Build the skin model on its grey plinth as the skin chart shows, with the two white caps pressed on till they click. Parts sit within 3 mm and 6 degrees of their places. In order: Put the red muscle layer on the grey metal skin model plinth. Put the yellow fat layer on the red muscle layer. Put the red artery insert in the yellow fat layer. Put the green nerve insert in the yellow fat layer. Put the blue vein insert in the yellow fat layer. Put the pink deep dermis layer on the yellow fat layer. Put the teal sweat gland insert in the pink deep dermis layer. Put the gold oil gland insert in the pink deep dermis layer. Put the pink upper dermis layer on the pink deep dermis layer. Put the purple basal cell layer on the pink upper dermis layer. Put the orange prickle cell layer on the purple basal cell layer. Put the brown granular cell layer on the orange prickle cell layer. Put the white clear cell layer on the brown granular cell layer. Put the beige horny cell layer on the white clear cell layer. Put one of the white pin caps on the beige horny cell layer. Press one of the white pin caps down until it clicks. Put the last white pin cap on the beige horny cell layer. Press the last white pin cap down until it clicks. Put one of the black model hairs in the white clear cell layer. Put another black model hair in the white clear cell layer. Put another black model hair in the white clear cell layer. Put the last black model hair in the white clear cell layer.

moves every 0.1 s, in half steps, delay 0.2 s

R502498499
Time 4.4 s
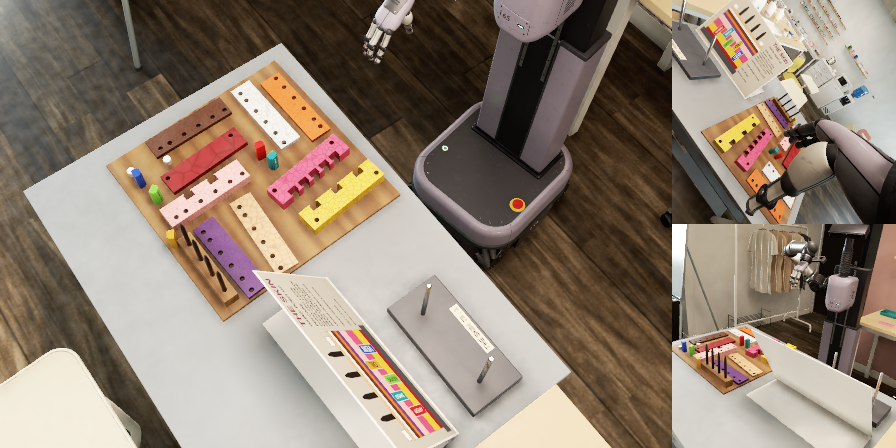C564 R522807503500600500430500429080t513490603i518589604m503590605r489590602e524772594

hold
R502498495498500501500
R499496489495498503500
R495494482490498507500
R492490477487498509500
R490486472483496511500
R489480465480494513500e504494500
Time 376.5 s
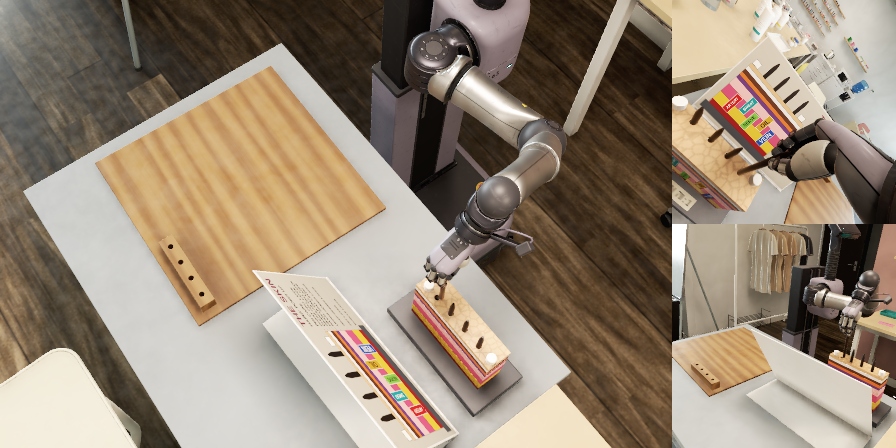C564 R543825385500600500419500441001t513534605i518549606m503545605r489541602e593822454

hold
hold
hold
R503508501
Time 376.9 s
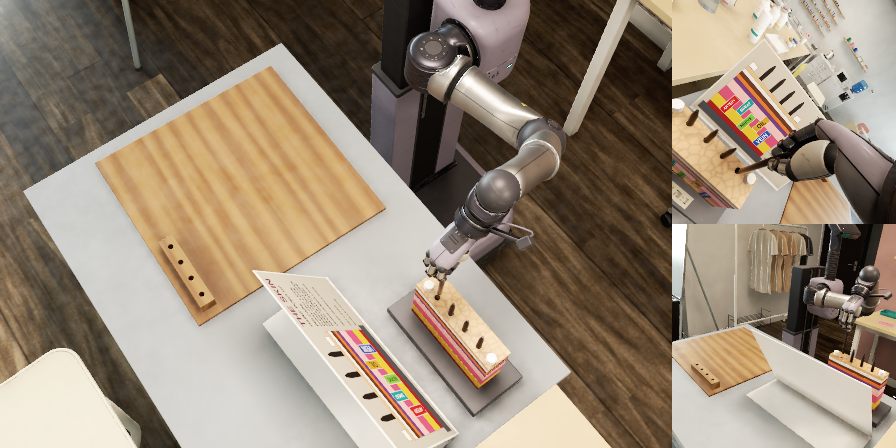C564 R542821386500600500419500441001t513533605i518548606m503545605r489541602e593820453

R504518498
R504524498
R503518501
R502514504
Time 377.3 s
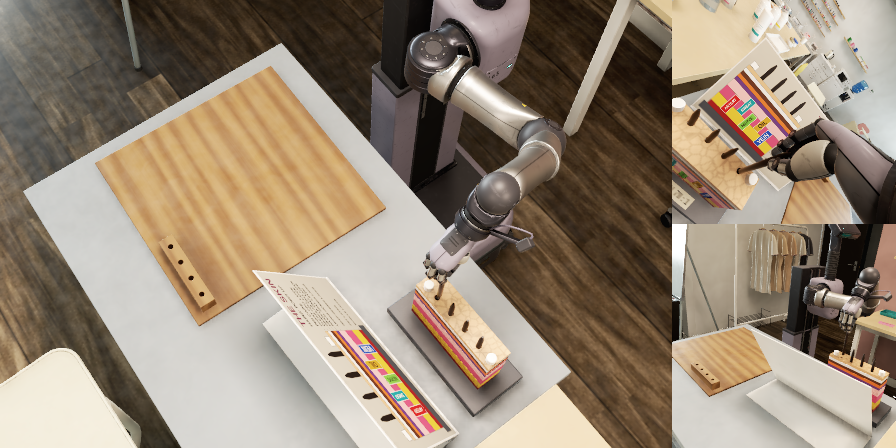C564 R543823385500600500419500441001t513533605i518548606m503545605r489541602e593821453

R502512504
hold
hold
hold
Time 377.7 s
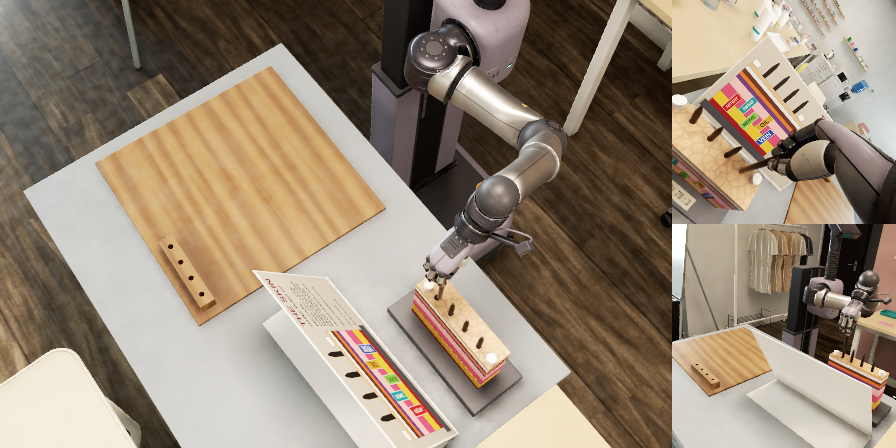C564 R543825385500600499419499441001t513533605i518548605m503545605r489541602e594822454

R499494503
R498484505e497492495
R497474506e495492496
R497470508
R499476507
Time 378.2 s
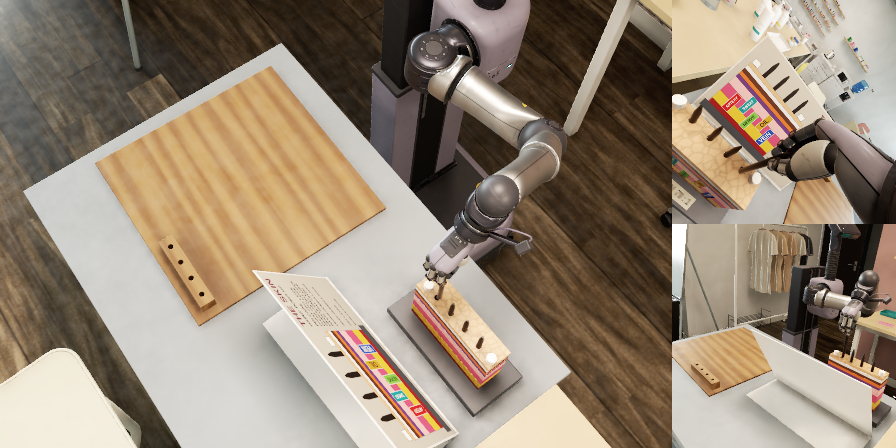C564 R543825386500600500419500441001t513533605i518548605m503545605r489541602e594822454

hold
R499494503
hold
hold
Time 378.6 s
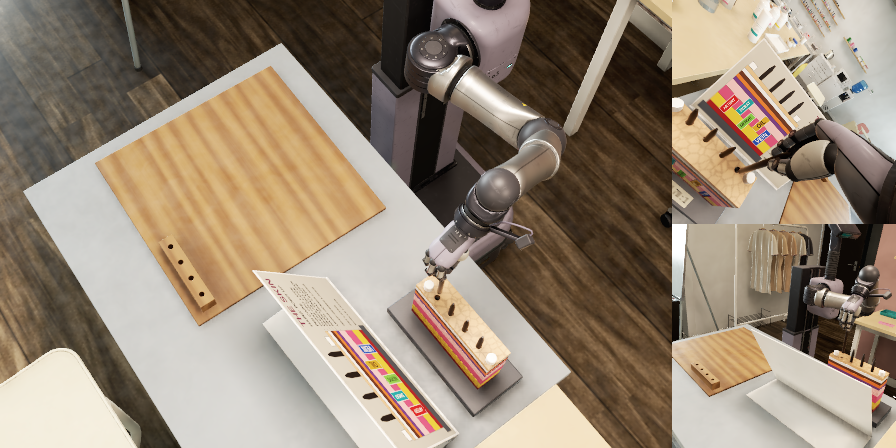C564 R542821386500600500419500441001t513533605i518548605m503545605r489541602e593820453

hold
R500510500
R498522496
R500526496
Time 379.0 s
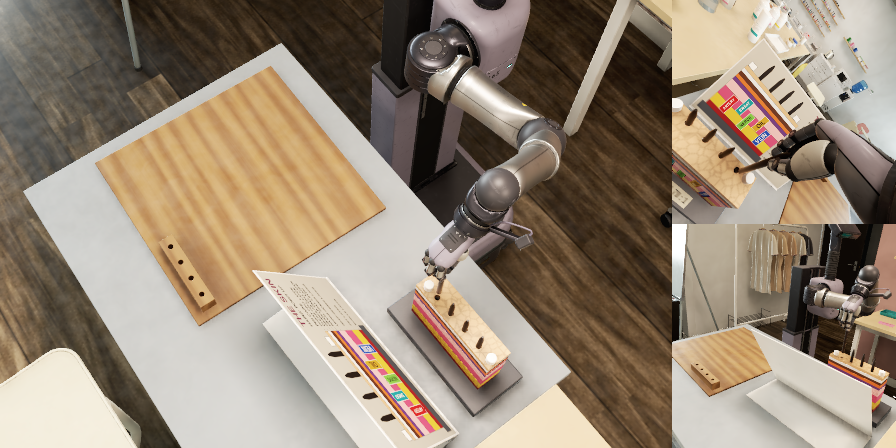C564 R542821386500600500419500441001t513533605i518548605m503545605r489541602e593820453

R499520498
R500514500t502509497m500499500
R501512502
hold
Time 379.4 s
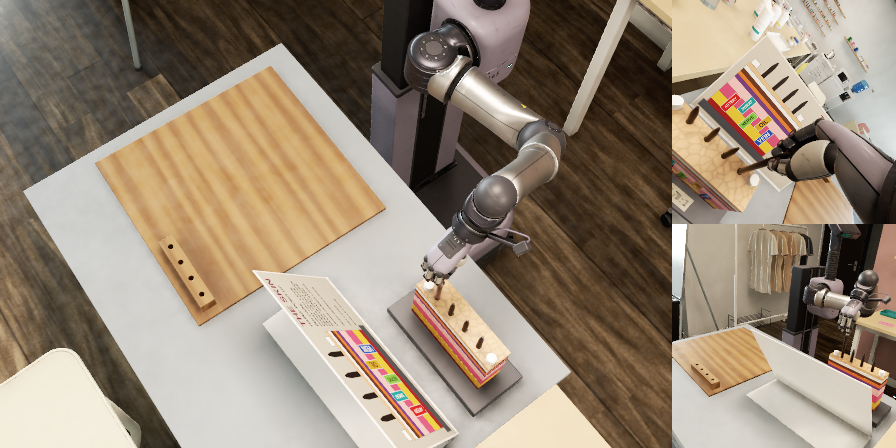C564 R542825385500600500419500441001t513533605i518548605m503545605r489541602e593822453

hold
hold
hold
R503508505
R504520507e502520504
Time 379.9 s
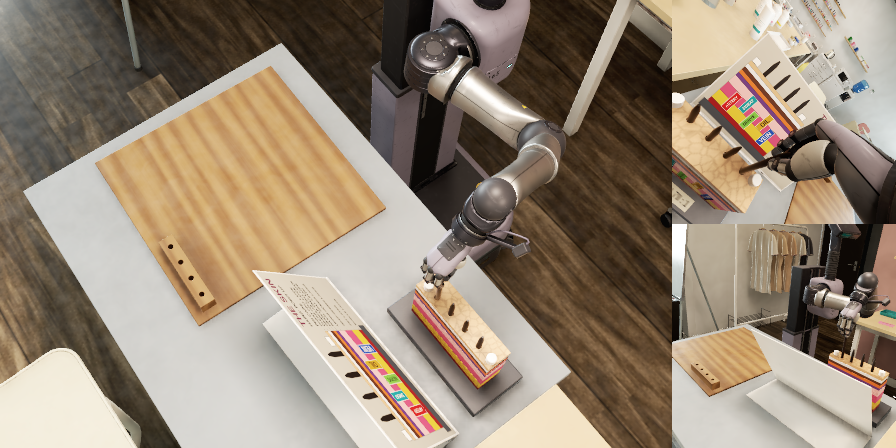C564 R542827385500600500419500441001t513533605i518548605m503545606r489541602e593823454

R504532507
R503538505
R502544504
R501544502
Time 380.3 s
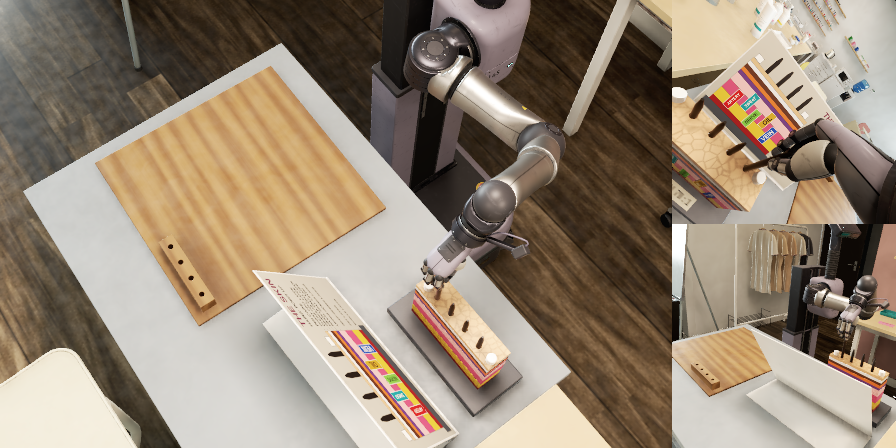C564 R542830386500600500419500441001t513533605i518548605m503545606r489541602e594825454

R501544502
R501542502e505526509
R502536504e500528504
R502528504e500524504
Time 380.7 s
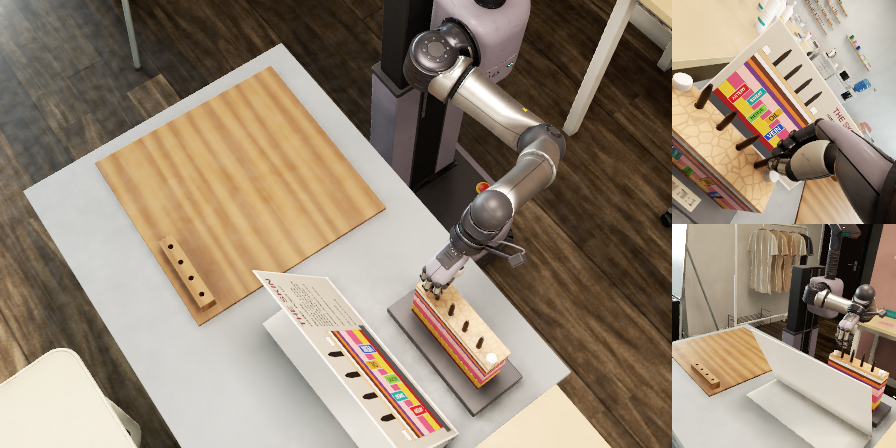C564 R542839386500600500419500441001t513533605i518548605m503545606r489541602e595830456

R501516502e503510505
Re501502502
hold
hold
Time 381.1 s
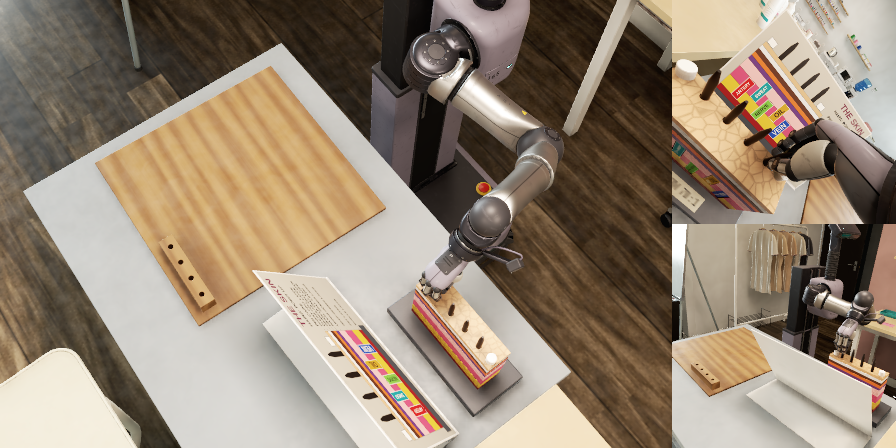C564 R542844386500600500419500441001t513533605i518548605m503545606r489541602e595834458

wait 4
R501500502
hold
hold
Rt500504499i499497499
Rt500499500i500499500m500500501
Rt500498500i500501500m500502500r500502500
Rt500498500i500503500m500503500r500503500
Rt500497500i500504500m500505500r500505500
Rt500492500i500508500m500509500r500512500
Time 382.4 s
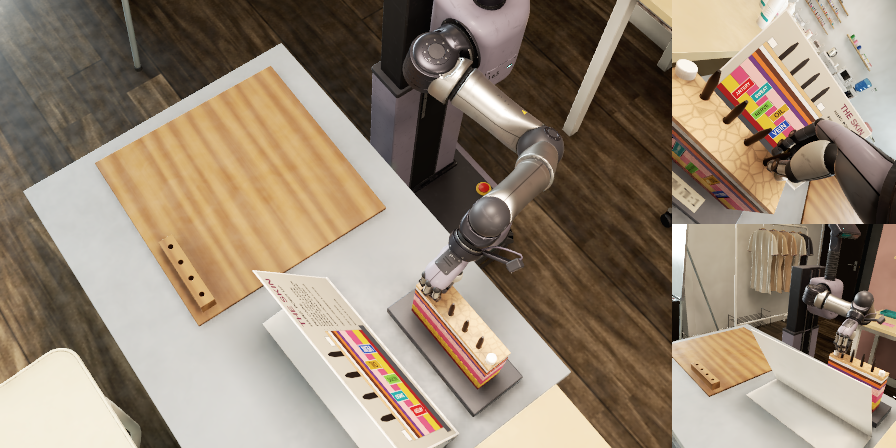C564 R542844386500600500419500441003t513531605i518550606m503545606r489542602e595833458

Rm500510500r500510500
Ri499502500m500506500r500508500
Rr500505500
Rr500503500
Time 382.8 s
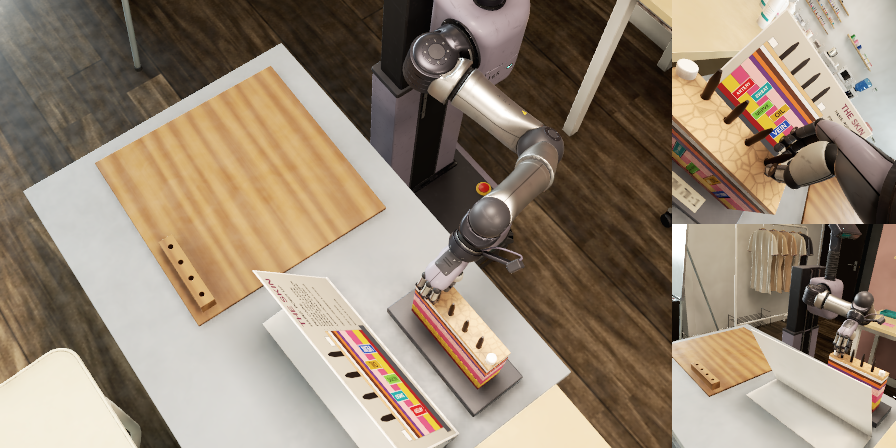C564 R542844385500600500419500441019t513525605i518557606m503555606r489553602e595834458

hold
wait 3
R501470502
R500442504
R501410506e493452483
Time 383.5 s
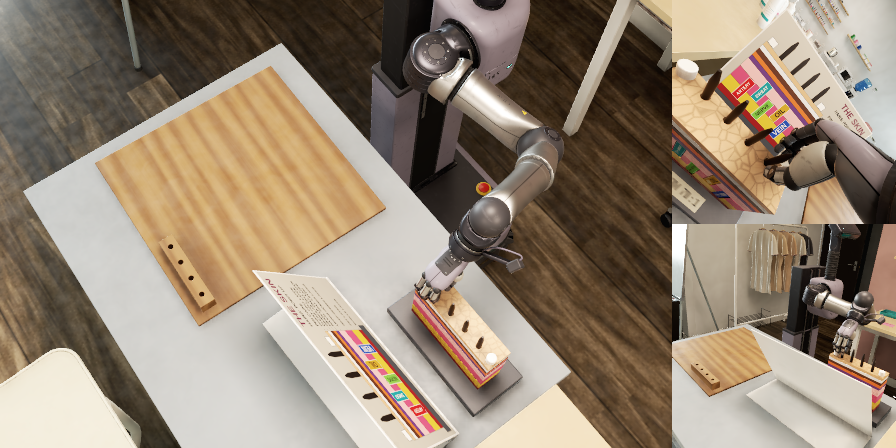C564 R542844385500600500419500441020t513523605i517556606m503556606r489556602e595834458

R501398515t500497500i500502500m500502500r500502500e491448482
R505408545t500489500i500511500m500510500r500510500e505456502
R510430579t500485500i500515500m500514500r500514500e523476526
R514456604t500488499e534498543
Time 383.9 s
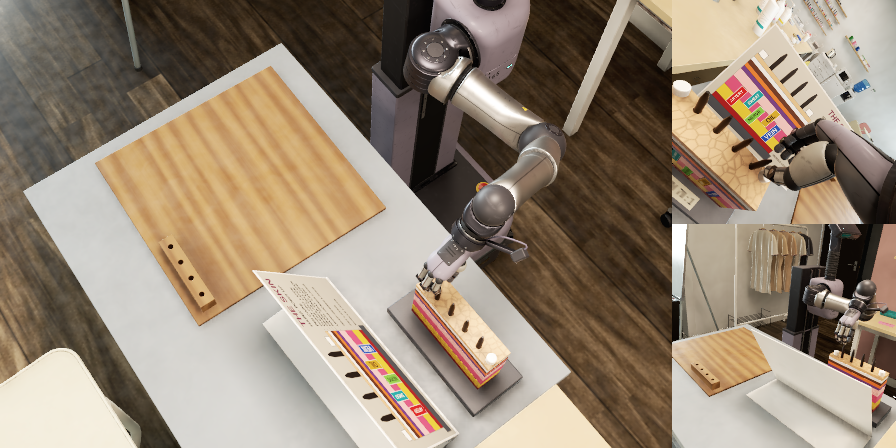C564 R542831386500600500419500441021t513523605i517556606m503557606r489557602e595826455

R514472608e526524536
R513486593e516538526
R508492571502500499500t500499500e502536508
R505494540e498522501
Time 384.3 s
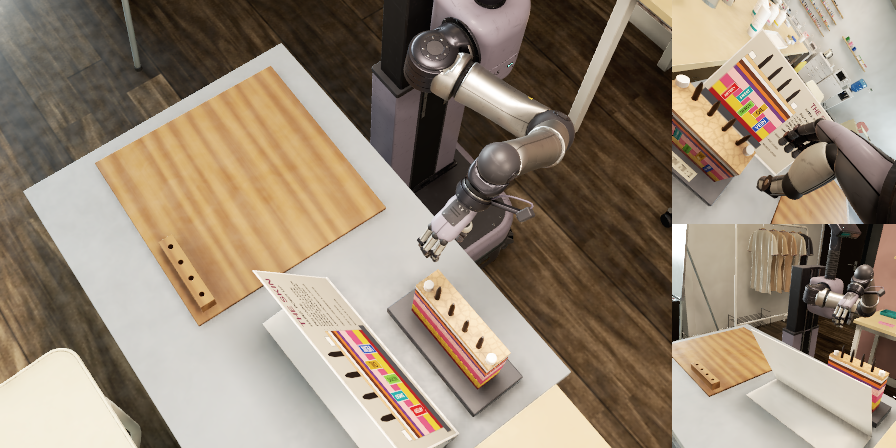C564 R544821401500600499419499441048t513509604i517570606m503570606r489570602e599825461

hold
hold
hold
hold
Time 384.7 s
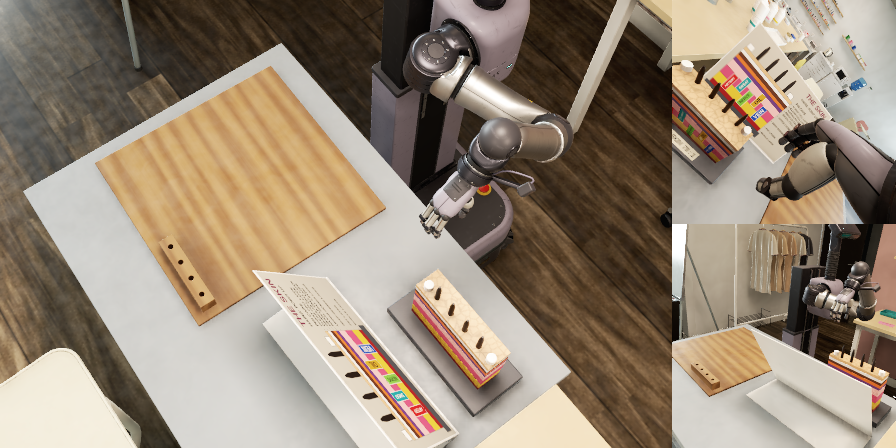C564 R545820410500600500419500441050t513508604i517571606m503570606r489571602e600830462

hold
hold
hold
hold
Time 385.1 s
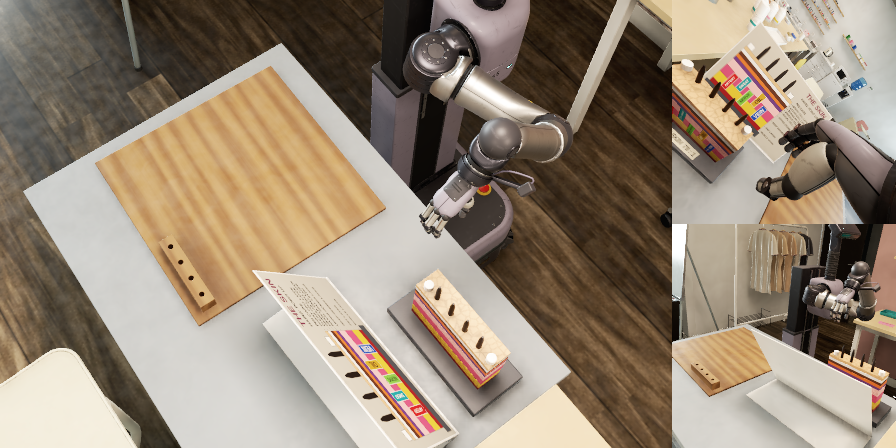C564 R545820410500600500419500441050t513508604i517571606m503570606r489571602e600830462

hold
hold
hold
hold
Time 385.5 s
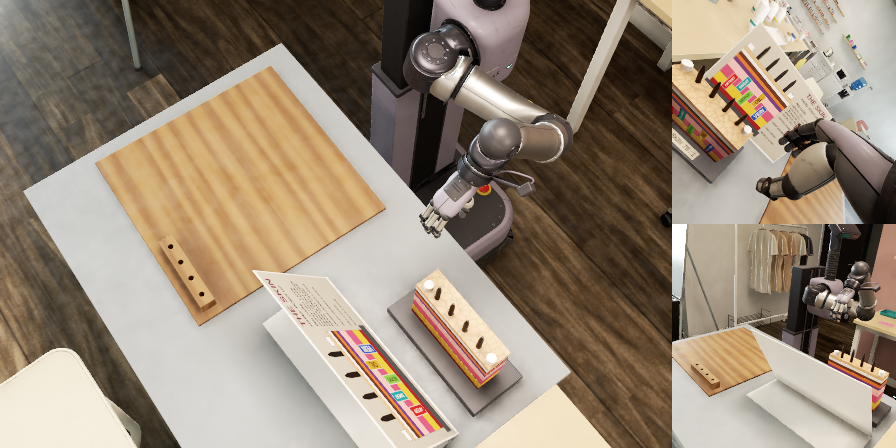C564 R545820410500600500419500441050t513508604i517571606m503570606r489571602e600830462

done
